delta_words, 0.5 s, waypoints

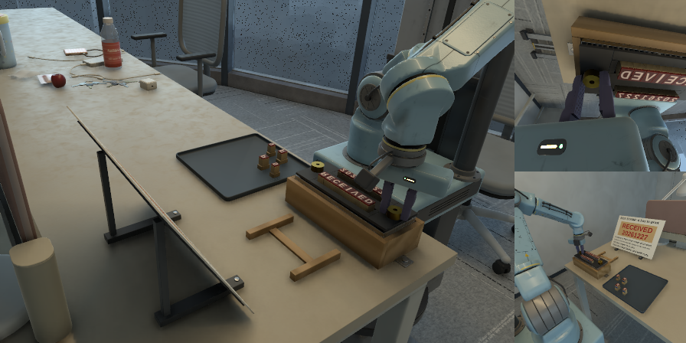R 234 376 571, 1 100 0, -83 0 55, 23. Camera 1211, 2 49 87, 100 -5 0

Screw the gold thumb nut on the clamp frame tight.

R right 6 down 1 away 6 cw 46 close 4
